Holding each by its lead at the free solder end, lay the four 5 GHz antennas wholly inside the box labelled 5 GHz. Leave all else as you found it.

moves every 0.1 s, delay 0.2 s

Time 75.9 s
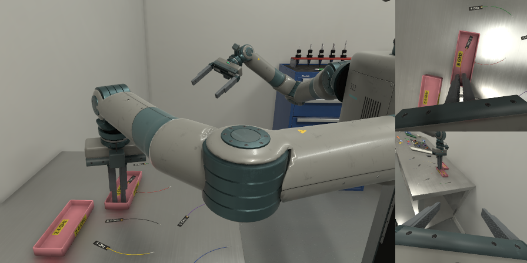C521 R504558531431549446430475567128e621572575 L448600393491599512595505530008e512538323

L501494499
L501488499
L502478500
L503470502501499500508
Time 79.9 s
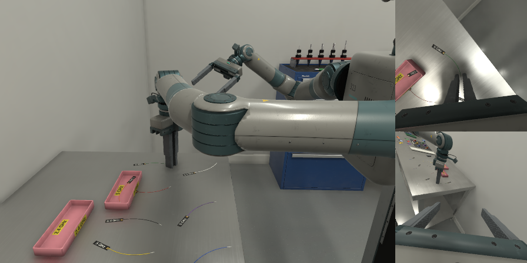C521 R504558531431549446430475567128e621572575 L477602444500600500556500583011e508537364

hold
L501500499500500500497
hold
hold
L501500499500500500497
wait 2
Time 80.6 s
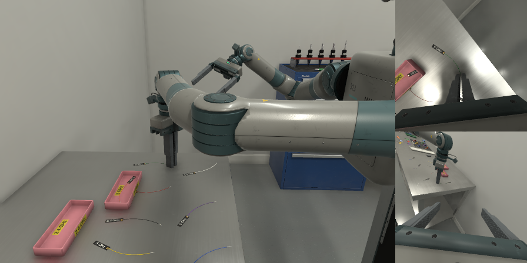C521 R504558531431549446430475567128e621572575 L477602444500600500556500583006e508537364

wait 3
L501496499
L500492499
L498483500503502504500
L495474500506504508500
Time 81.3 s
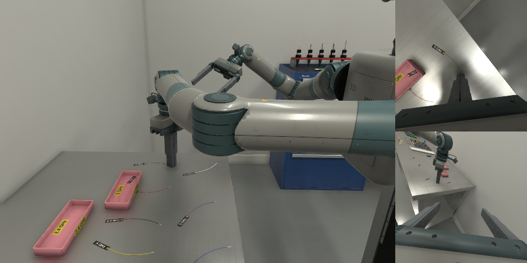C521 R504558531431549446430475567128e621572575 L477601444500600500557500583000e508537364

L491464500509506514500
L489457499511508517500
L487453499513509519500
L486452498513509520500
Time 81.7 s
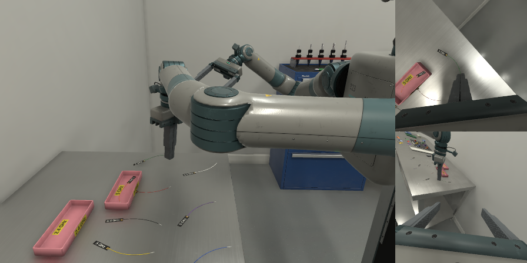C521 R504558531431549446430475567128e621572575 L474593444490599507560501580000e508533360

L485457493512510520500
L484462486510512519500
L481472473506518513500
L478481461502523507500
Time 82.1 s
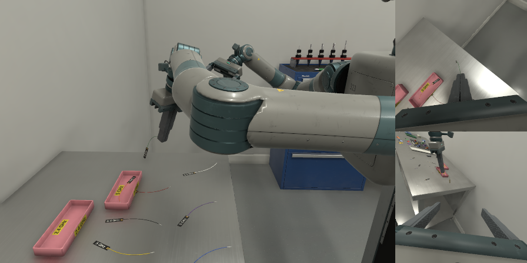C521 R504558531431549446430475567128e621572575 L469577443468592524569505573000e508527347

L476490451499526502500
L475497446498527501500
L475500444498527501500
L476502444499527502500
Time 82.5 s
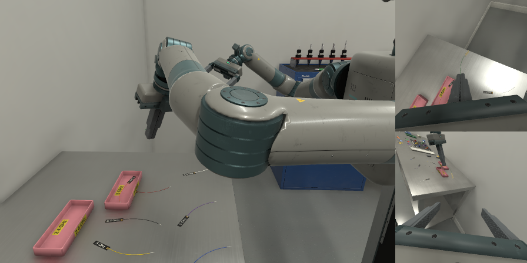C521 R504558531431549446430475567128e621572575 L461571430468588535585510552000e511527330

L477502445499526502500
L479502448500524503500
L482501456500521503500
L486500464501517503500
